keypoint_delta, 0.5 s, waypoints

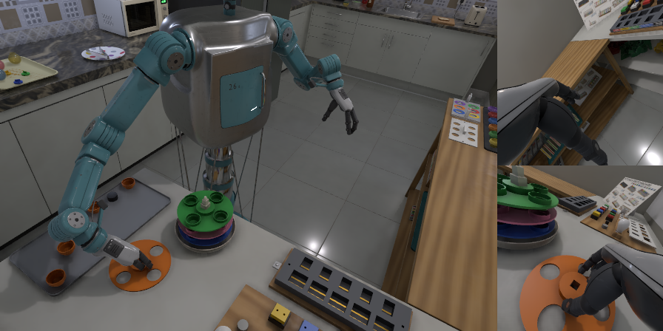R -251 770 522, 17 93 33, 89 0 -46, 35, tips 15 12 125, 15 82 126, 7 43 74. L 385 579 1030, 0 100 0, -69 0 73, 96, tips 15 12 123, 21 -106 124, 4 -106 125. Base. Camera 1632, 5 61 79, 100 -8 0

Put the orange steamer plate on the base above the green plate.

R500505500517499490483499508t503538490i504464490m500500495 B500500500
